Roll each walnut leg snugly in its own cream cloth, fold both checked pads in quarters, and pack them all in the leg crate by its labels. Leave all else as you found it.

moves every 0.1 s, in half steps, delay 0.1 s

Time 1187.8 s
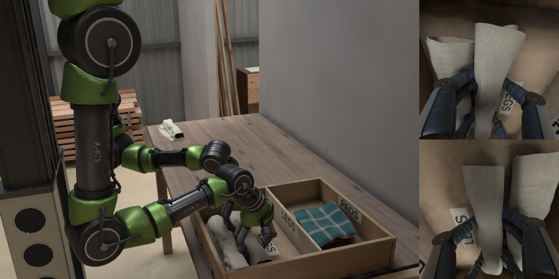C521 R523663466493599509404495473029t500476646i512522647m488522647e437610410 L516663493498599488596505527029t500523646i512478647m488477647e419611526

R498498499 L498498499
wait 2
Rm500489497 Lt500485495i500511497m500512497
Rt500508497i500494498m500494498 Lt500491497i500506498m500506498
Rt500499499i500502499m500502499 Lt500501499i500497499m500499499
Rt500494500i500507500m500506500 Lt500506500i500493500m500494500
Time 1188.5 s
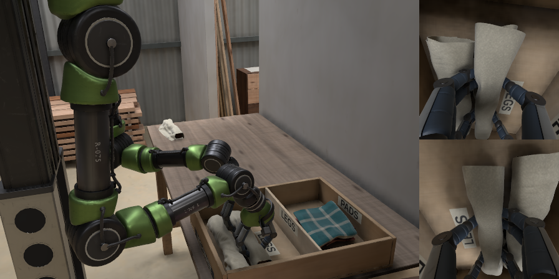C521 R523663466492599509404495473029t500476645i512522647m488523647e437610410 L516663493498599488596505527029t500523646i512478647m488477647e419611526

Rt500493501i500507500m500507500 Lt500507500i500493500m500494500
Rt500494500m500505500 Lt500506500m500495500
Rt500498500 Lt500503500m500498500
Lt500501500i500499500
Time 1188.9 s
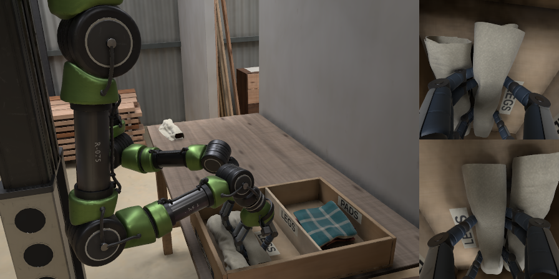C521 R523663466492599509404495473043t500469645i512529647m488529647e437610410 L516663493498599488596505527042t500530646i512471647m488471647e419611526

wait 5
R500496500 L499496502
R502494501 L502494501
R502490501 L502490501
R499486502 L500486500
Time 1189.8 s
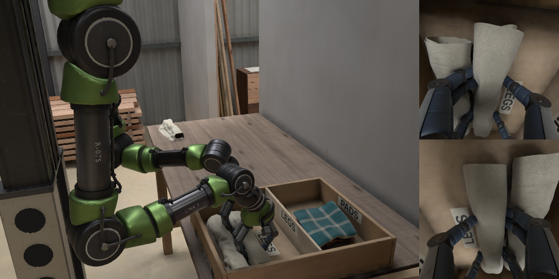C521 R523663466492599509404495473043t500470645i512529647m488529647e438610410 L516663494498599488596505527043t500530646i512471647m488471647e419611526

R497484501 L498482499
R497480501 L498480499
R496476499 L496478500
R498472499 L497474501
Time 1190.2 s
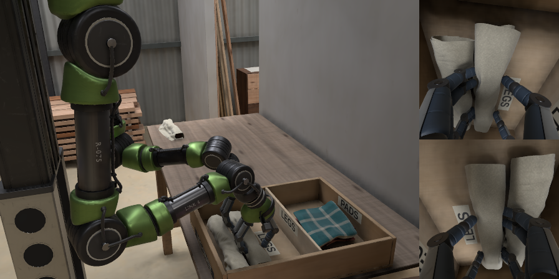C521 R523660466492599509404495473043t500470645i512529647m488529647e438610410 L516660494498599488596505527043t500530646i512471647m488471647e420611526

R498468499 L498468499
R498468499 L498466499
R498468499 L498466499
R498470499 L498470499
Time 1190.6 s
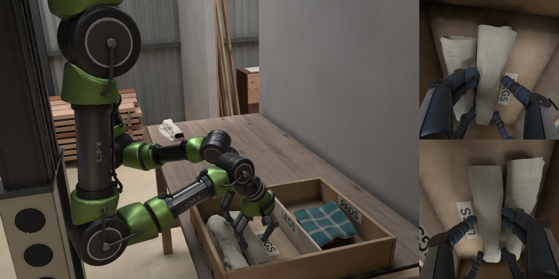C521 R523655466492599509404495473043t500470645i512529647m488529647e438610411 L516655494498599488596505527043t500530646i512471647m488471647e420611526

R498474499 L498474499
R497480501 L498480499
hold
hold
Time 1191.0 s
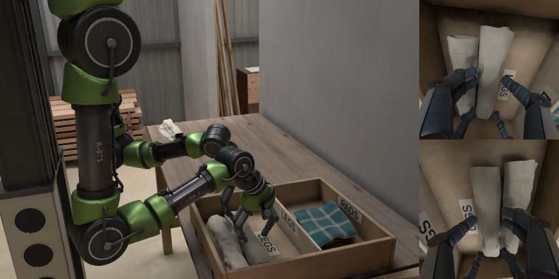C521 R523651466492599509404495473043t500470645i512529647m488529647e439610411 L516651494498599488596505527043t500530646i512471647m488471647e421611525

hold
R498498499
hold
Rt500498500i500501500m500501500 Lt500501500i500498500m500498500
R498494499t500490500i500510500m500510500 L497492501t500510500i500490500m500490500
R498488499t500488500i500511500m500511500 L495482502500498500500t500512500i500488500m500488500
R496478500t500491500 L491468507501498498500t500509500
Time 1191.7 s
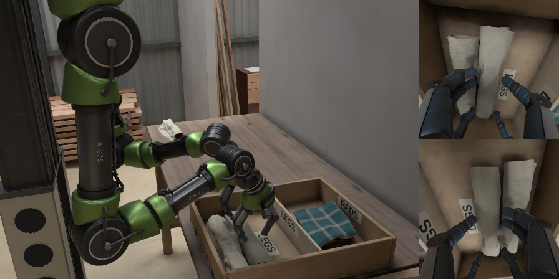C521 R523651466492599509404495473048t500467646i512532647m488532647e439610411 L516651494498599488596505527048t500533646i512468647m488468647e421611525

R494470500501500498500m500505500 L484456513501496498500
R492464499i500502500 L480452518
R490462498501498498500 L476454523501496498500
R487462499 L473460526501496498500
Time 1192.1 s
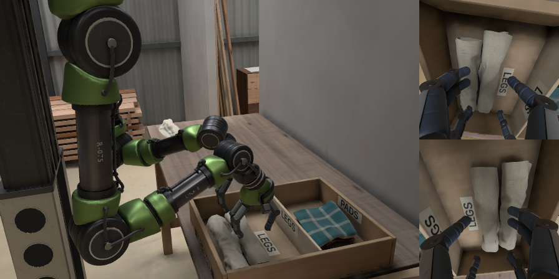C521 R523647466493599509404496473065t500458646i512540647m488541647e439610411 L514644495499599489596504529065t500542646i512459647m488459647e420611526

R486462499501500498500 L470464531501496498500
R481464499 L465468538501496498500
R479464498501502496500 L462474545501496498500
R479470498 L464480542501496498500
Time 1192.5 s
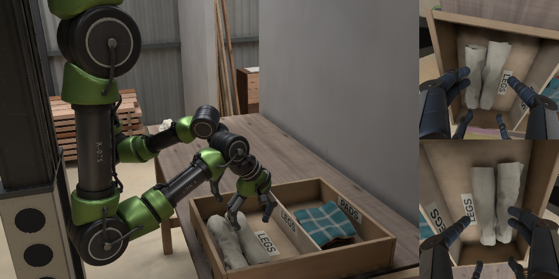C521 R521640466494599509404497472065t500458646i512540647m488541647e438610411 L510638500501599489595503531066t500542646i512459647m488459647e415611527

R482476497501502498500 L469488535
R488484497 L480492522
L488496513
hold
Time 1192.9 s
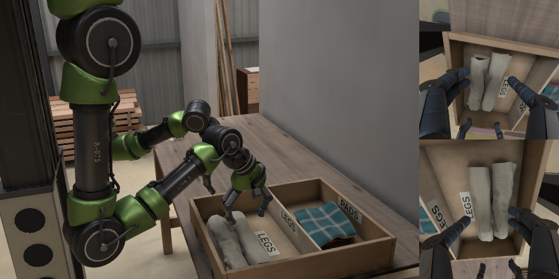C521 R518636466495599510404498473065t500458646i512540647m488541647e437610409 L505636507502599489595502532066t500542646i512459647m488459647e409610528

hold
hold
hold
B500503500
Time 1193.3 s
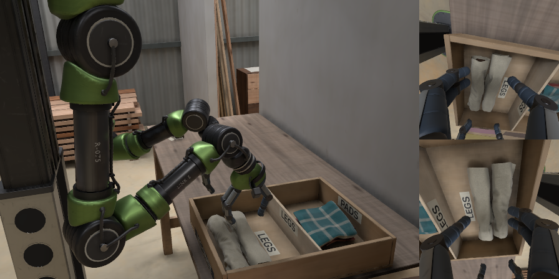C521 R518636466495599510404498473065t500458646i512540647m488541647e437610409 L504636507502599489595502532066t500542646i512459647m488459647e409610528

B500508500
B500514500
B500519500
B500523500
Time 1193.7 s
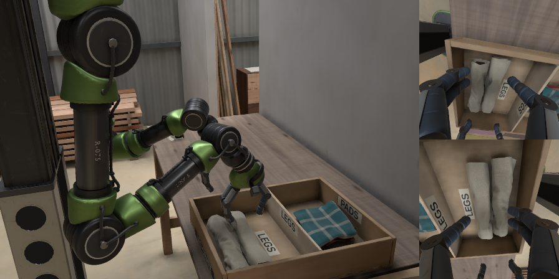C521 R517636469495599510404498473065t500458646i512540647m488541647e436610412 L503635511501599489595502532066t500542646i512459647m488459647e408610531

B500528500
B500533500
B500537500
R497498503 B500541500
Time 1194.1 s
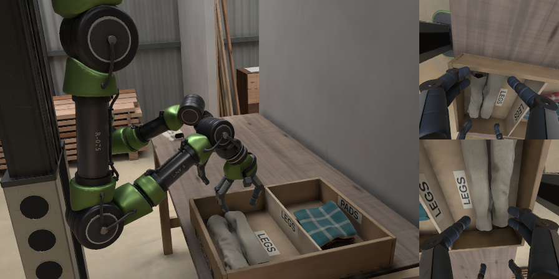C521 R513636482495599510404498473065t500458646i512540647m488541647e433610424 L500635524501599489595502532066t500542646i512459647m488459647e405610543

B500545500
B500549499
B500552499
B501556500
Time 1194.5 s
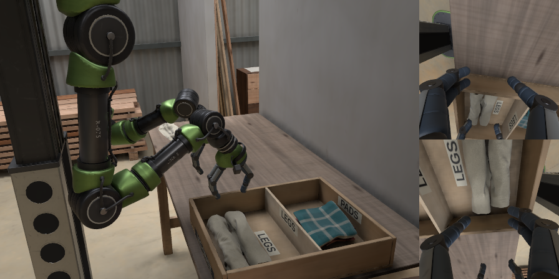C521 R508636502495599510404498474065t500458646i512540647m488541647e428610443 L495636543501599489595502532066t500542646i512459647m488459647e400610562

B501559500
B500562500
B500564500
B500566500
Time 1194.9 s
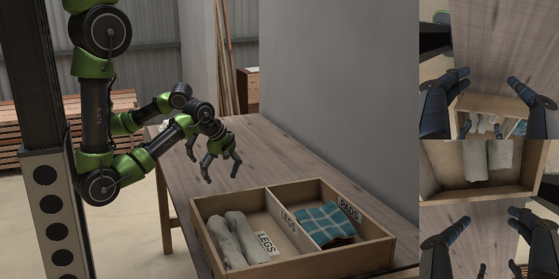C521 R502636528495599510404498474065t500458646i512540647m488541647e421610468 L488636569501599489595502532066t500542646i512459647m488459647e393610587

B500568500
B500569500
B500570499
B500571499
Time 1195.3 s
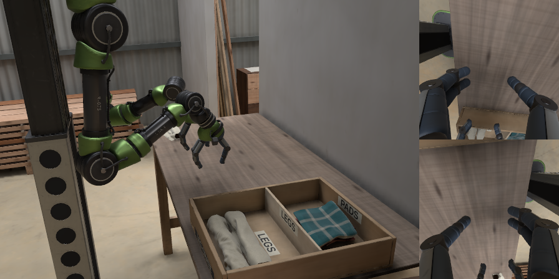C521 R494636557495599510404498474065t500458646i512540647m488541647e414610497 L480635598502599489595502532066t500542646i512459647m488459647e386610616

B500572500
B501572500
B501571500
B500570500
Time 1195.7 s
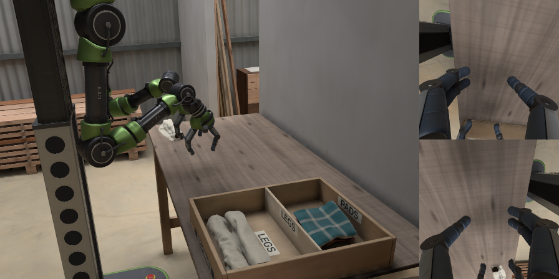C521 R486636588495599510404498474065t500458646i512540647m488541647e406610528 L472635629502599489595502532066t500542646i512459647m488459647e378610647

B500569500
B500568499
B500566499
B500564500
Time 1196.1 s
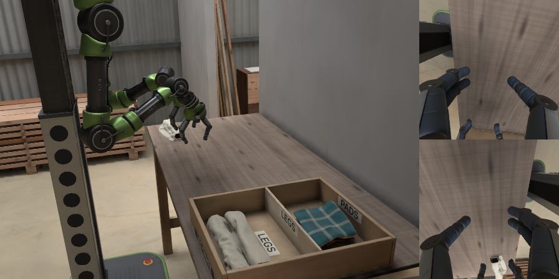C521 R478636617495599510403498474065t500458646i512540647m488541647e398610557 L465636659501599489595502532066t500542646i512459647m488459647e370610677

B500561500
B500559500
B500556500
B500552500
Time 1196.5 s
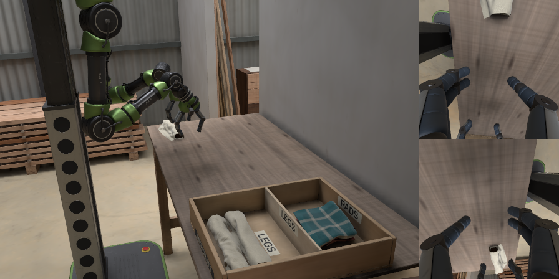C521 R471636643495599510403498474065t500458646i512540647m488541647e391610584 L458636685501599489595502532066t500542646i512459647m488459647e363610703

B500548500
B501545500
B501541499
B500537499
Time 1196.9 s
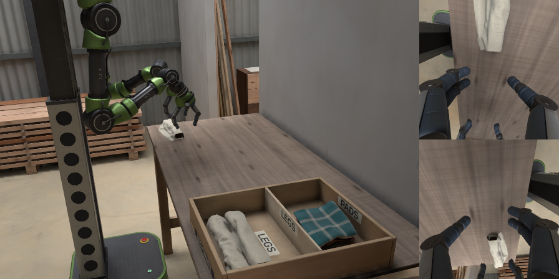C521 R466636664495599510403498474065t500458646i512540647m488541647e386610605 L453635705502599489595502532066t500542646i512459647m488459647e358610724

B500532500
B500528500
B500523500
B500518500
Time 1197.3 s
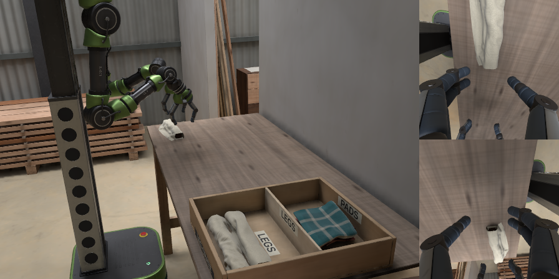C521 R463636677495599510403498474065t500458646i512540647m488541647e382610619 L449636718501599489595502532066t500542646i512459647m488459647e354610739

B500513500
B500508500
hold
hold
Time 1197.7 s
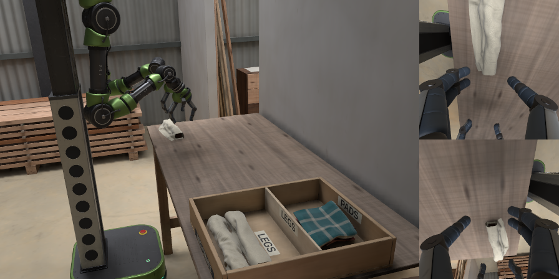C521 R461636682495599510403498474065t500458646i512540647m488541647e380610625 L448636723502599489595502532066t500542646i512459647m488459647e353610745

B500501500
B500503500
B500504500
B500504500
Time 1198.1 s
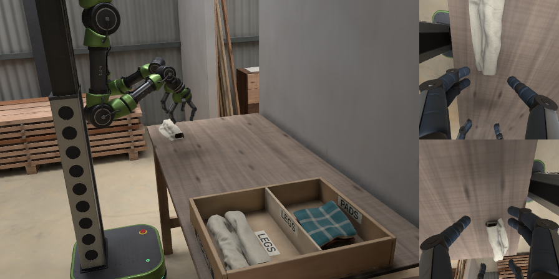C521 R461636682495599510403498474065t500458646i512540647m488541647e380610626 L448635723501599489595502532066t500542646i512459647m488459647e353610745

B500505500
B500506500
B500507500
B500507500
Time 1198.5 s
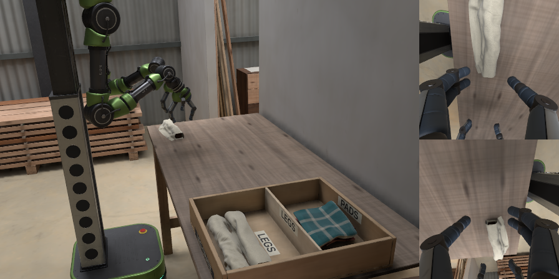C521 R461636684495599510403498474065t500458646i512540647m488541647e380610628 L447636726501599489595502532066t500542646i512459647m488459647e352610747

B500507500
B500508500
B500509500
B500510500
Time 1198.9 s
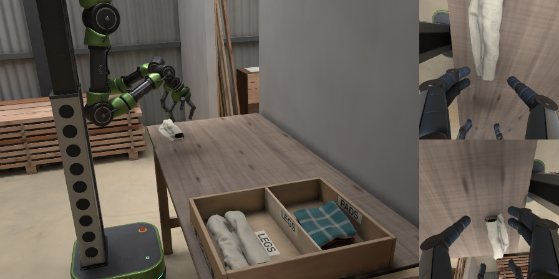C521 R460636688495599510403498474065t500458646i512540647m488541647e379610631 L447636729501599489595502532066t500542646i512459647m488459647e351610750

B500510500
B500510500
B500510500
B500511500
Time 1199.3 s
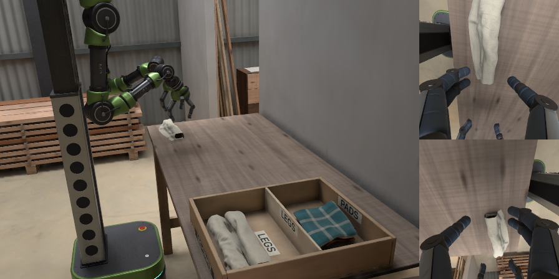C521 R459636692495599510403498474065t500458646i512540647m488541647e378610635 L445636733501599489595502532066t500542646i512459647m488459647e350610755

B500511500
B500511500
B500510500
B500510500
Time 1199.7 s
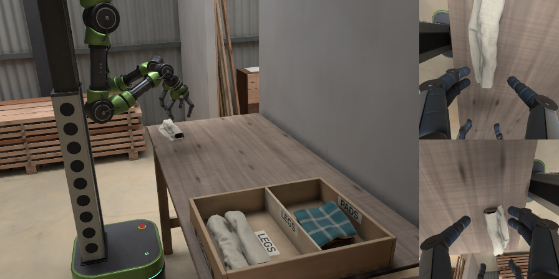C521 R457636697495599510403498474065t500458646i512540647m488541647e376610640 L444636738501599489595502532066t500542646i512459647m488459647e349610759

B500510500
B500510500
B500509500
B500509500
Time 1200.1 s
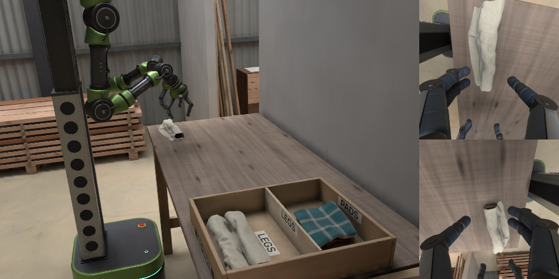C521 R456636701495599510403498474065t500458646i512540647m488541647e375610644 L443636742501599489595502532066t500542646i512459647m488459647e348610764

B500508500
B500508500
B500507500
B500506500
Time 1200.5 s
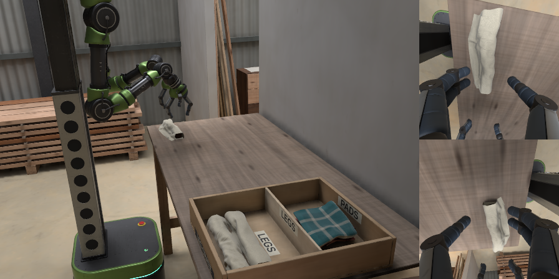C521 R455636704495599510403498474065t500458646i512540647m488541647e374610648 L442636746501599489595502532066t500542646i512459647m488459647e347610767

B500505500
B500505500
B500504500
B500503500
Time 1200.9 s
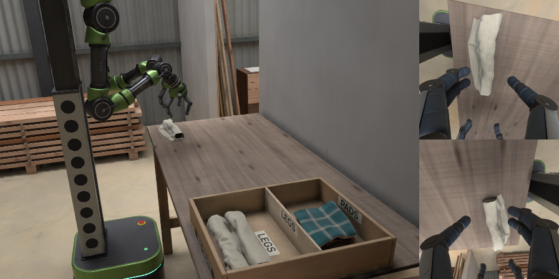C521 R455636706495599510403498474065t500458646i512540647m488541647e374610650 L442636748501599489595502532066t500542646i512459647m488459647e346610770

B500502500
hold
hold
hold
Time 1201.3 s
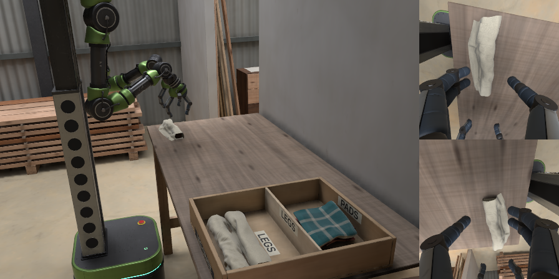C521 R455636707495599510403498474065t500458646i512540647m488541647e374610651 L441636749501599489595502532066t500542646i512459647m488459647e346610771

hold
hold
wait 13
R496502505 L497502503
R495504513500498500500 L494508504
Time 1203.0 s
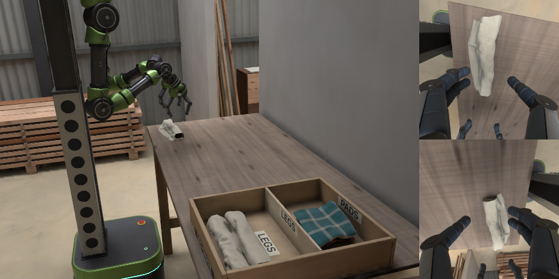C521 R455636707495599510403498474065t500458646i512540647m488541647e374610651 L441636749501599489595502532066t500542646i512459647m488459647e346610770

R490510524500496500500 L492514510500498500500
R489514534500494500500 L490520513
R486518542500494500500 L489526517
R484524545500494500500 L486530518499496502500
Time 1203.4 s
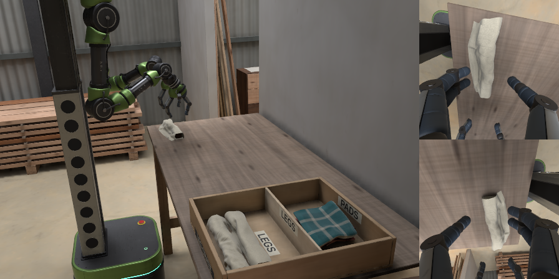C521 R454637710495599510404498472065t500458646i512540647m488541647e375610651 L441638750501599489595502532066t500542646i512459647m488459647e344610771

R484528545499492502500 L486534518
R482530545499492502500 L487534516
R485532544500492500500 L490536515500496500500
R486534540500492500500 L490536513
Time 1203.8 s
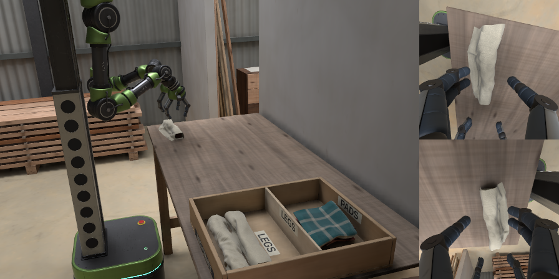C521 R451642718494599509405497468065t500458646i512540647m488541647e377610651 L439643753501599489594503534066t500542646i512459647m488459647e340609771

R487536538500492500500 L490536513
R486536535 L491536512500498500500
R487540533 L492536510
R488542530 L493538508
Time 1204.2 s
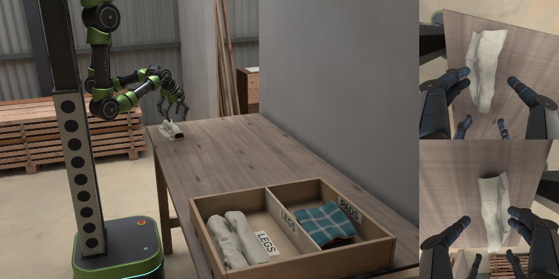C521 R449648725493599508407497464065t500458646i512540647m488541647e379610652 L438649755501599489593503535066t500542646i512459647m488459647e337608771

R490542526 L493536506
R491538522 L496532505
R493532517 L497526503
R495524513 L497520501
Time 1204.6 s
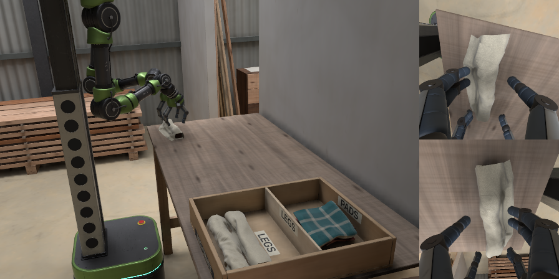C521 R448655730493599508407497464065t500458646i512540647m488541647e381611653 L437656757501599489593504536066t500542646i512459647m488459647e335608771

hold
R497506503
hold
R498500499
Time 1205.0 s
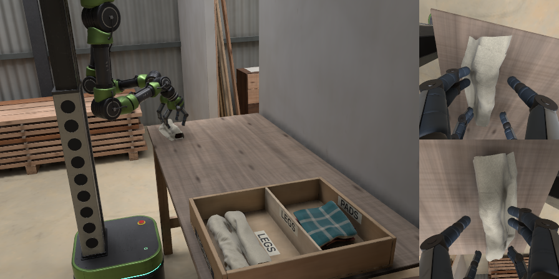C521 R447658731493599508407497464065t500458646i512540647m488541647e381611653 L437658757501599489593504536066t500542646i512459647m488459647e335608771

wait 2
R498500499 L498500499
R498504499 L498504499
R499508497 L498506499
R499510497 L498510499
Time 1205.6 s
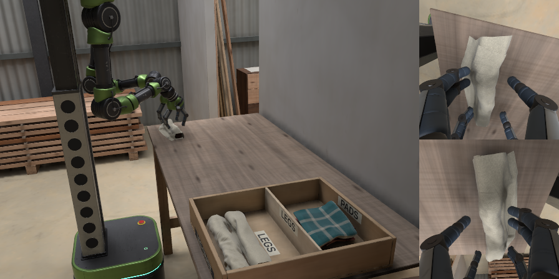C521 R447658731493599508407497464065t500458646i512540647m488541647e381611653 L437659757501599489593503536066t500542646i512459647m488459647e335608771

R499512497 L498512499
R498514499 L498514499
R498514499 L498514499
R498514499 L498514499
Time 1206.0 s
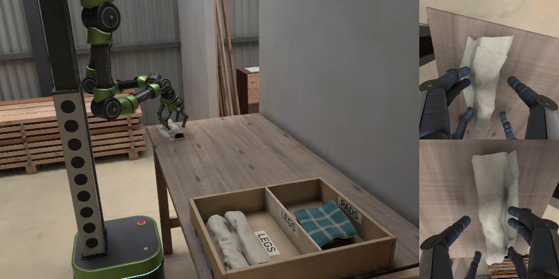C521 R447661731493599508407497464065t500458646i512540647m488541647e381611653 L437661757501599489593504536066t500542646i512459647m488459647e335608771

R498514499 L496514499
R496514499 L496514499
R496514499 L496514499
R498514499 L498514499
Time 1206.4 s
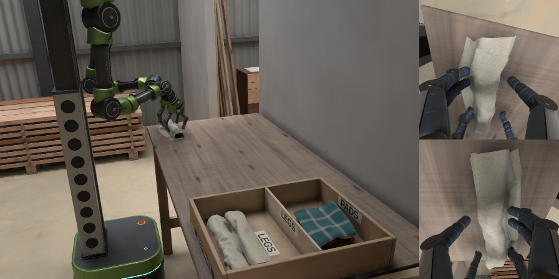C521 R447663731493599508407497464065t500458646i512540647m488541647e381611653 L436663757501599489593503536066t500542646i512459647m488459647e334608771

R498514499 L498514499
R499512497 L498512499
R499508497 L498510499
hold
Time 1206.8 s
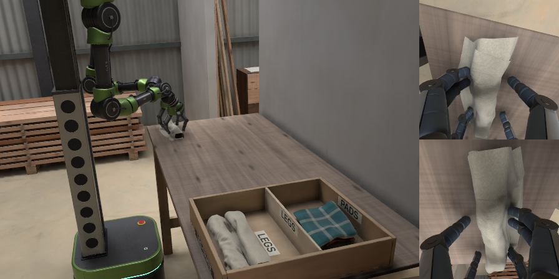C521 R447666731493599508407497464065t500458646i512540647m488541647e381611652 L436666757501599489593503536066t500542646i512459647m488459647e334608771

R498502499
hold
hold
hold
Rt500505500i500495500m500495500 Lt500495500i500505500m500505500
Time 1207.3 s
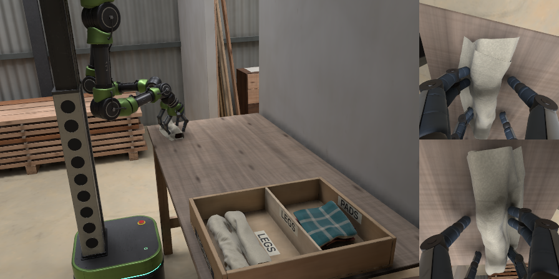C521 R447666731493599508407497464065t500458646i512540647m488541647e380611652 L436666757501599489593503536066t500542646i512459647m488459647e334608771

hold
Rt500505500i500495500m500495500 Lt500495500i500505500m500505500
Rt500505500i500495500m500495500 Lt500495500i500505500m500505500
Rt500505500i500495500m500495500 Lt500495500i500505500m500505500
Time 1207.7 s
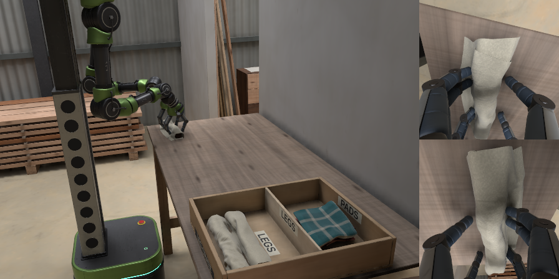C521 R447666731493599508407497464056t500463646i512536647m488536647e380611652 L436666757501599489593503536056t500537646i512464647m488464647e334608771

Rt500505500i500495500m500495500 Lt500495500i500505500m500505500
Rt500505500i500494500m500495500 Lt500495500i500505500m500505500
Rt500505500i500494500m500494500 Lt500495500i500505500m500505500
Rt500505500i500494500m500494500 Lt500495500i500506500m500506500
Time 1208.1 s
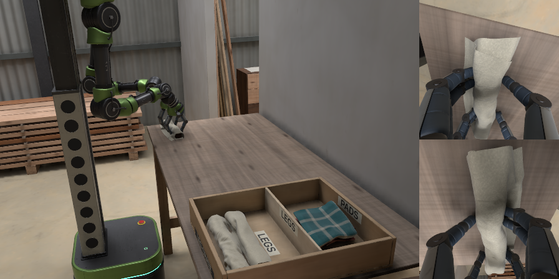C521 R447666731493599508407497464044t500469646i512530647m488530647e380611652 L436666757501599489593503536044t500531646i512469647m488469647e334608771

Rt500505500i500494500m500494500 Lt500495500i500506500m500506500
Rt500505500i500494500m500494500 Lt500495500i500506500m500506500
Rt500505500i500494500m500494500 Lt500494500i500506500m500506500
Rt500505500i500494500m500494500 Lt500494500i500506500m500506500
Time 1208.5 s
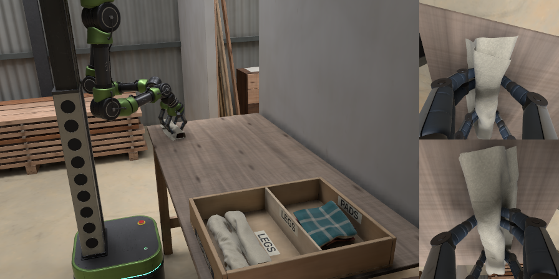C521 R447666731493599508407497464032t500475646i512523647m488524647e380611652 L436666757501599489593503536032t500525646i512476647m488476647e334608771

Rt500506499i500493499m500493499 Lt500494500i500506500m500506500
Rt500502499i500492499m500492499 Lt500498499i500507499m500507499
Ri500495499m500497499 Li500508499m500508499
Rt500508498i500493498m500493498 Li500508499m500503499
Rt500515495i500490496m500490496 Lt500497499i500508499
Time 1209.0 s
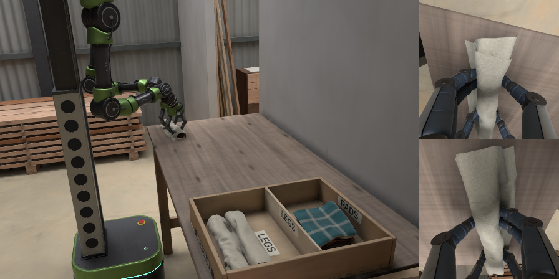C521 R447666731493599508407497464030t500474646i512520648m488522648e380611652 L436666757501599489593503536030t500526647i512479648m488479648e334608771

Rt500518494i500487495m500487495 Li500504499m500503499
Rt500518494 Lt500491497i500507497m500508498
Rm500487496 Lt500486495i500511495m500511496
Lt500483494i500514494m500514495
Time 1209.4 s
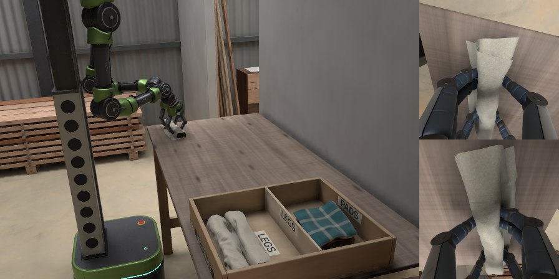C521 R447666731493599508407497464029t500475645i512521647m488522647e380611652 L436666757501599489593503536029t500527646i512481648m488480647e334608771

Li500514495
hold
hold
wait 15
R498492499t500516495 L498492499m500513496
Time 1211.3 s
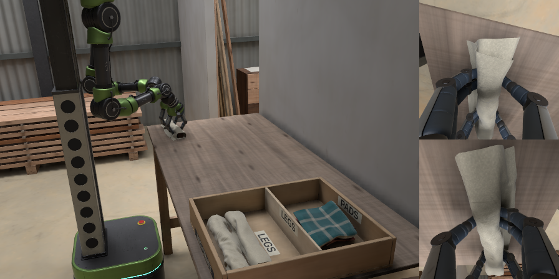C521 R447666731493599509407497464029t500475645i512521647m488522647e380611652 L436666757501599489593504536028t500526645i512481647m488480647e334608771

R498484499i500488496m500488496 L498484499t500485496i500513496
R499472497t500515496 L499472497500502500500i500512496m500512496
R500464496500502500500 L501464496t500486496
R502454494t500514496m500489497 L505452493500504500500
